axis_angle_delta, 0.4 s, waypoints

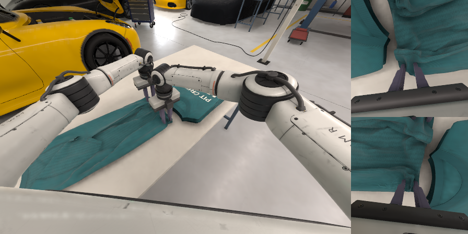R 508 90 18, 1 0 -100, 65 -76 0, 26. L 653 209 18, 8 7 -99, -65 76 0, 27. Base. Head 6 52. Camera 144 7 505, 62 6 -78, 10 -100 0

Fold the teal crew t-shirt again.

right position: -0.1 0.1 -0.4; rotation: -0.10 1.00 0.00 0.5; gripper: 1.7
left position: 0.1 0.1 -0.4; rotation: -0.10 1.00 0.00 0.5; gripper: 1.7
base: 0.0 0.0 0.0
